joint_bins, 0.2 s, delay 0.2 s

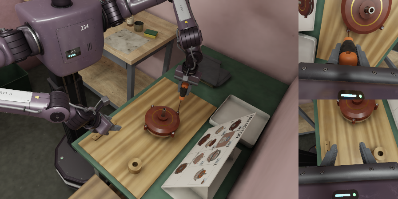R joints 112 55 -125 121 -30 20 71, 419 -56 211, 0 67 -74, 100 0 0, 52. L joints 129 47 -136 100 -71 22 -114, 495 304 227, 0 1 -100, -94 -35 0, 32. Torso joints 813. Base. Camera 865 -371 924, -45 53 -72, 70 71 8

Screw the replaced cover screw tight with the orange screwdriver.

128 128 128 128 128 128 128 120 133 127 121 130 135 129 72 0 129 128 128 128
